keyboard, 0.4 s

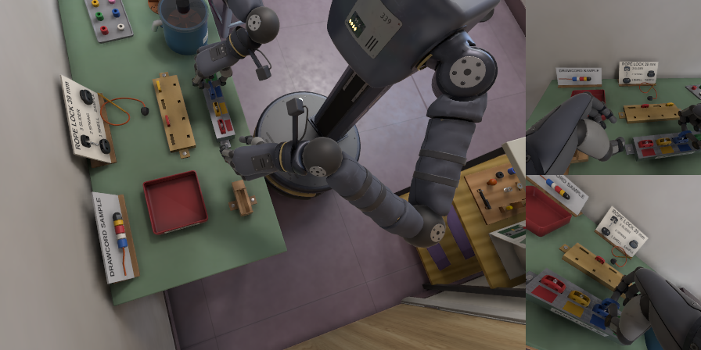R -30 752 462, -9 100 -3, -96 -9 -26, 0, tips 17 36 106, 19 53 108, 6 44 63, -10 42 56, -22 42 51. L 36 679 276, -29 77 57, 89 0 46, 16, tips 15 -26 124, 15 -69 126, 6 -44 74, -10 -40 66, -21 -39 59. Base. Camera 812, 14 95 29, 99 -15 0

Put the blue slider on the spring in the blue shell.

R> d2 f1 w3 ring 0 2 -1 L> x1
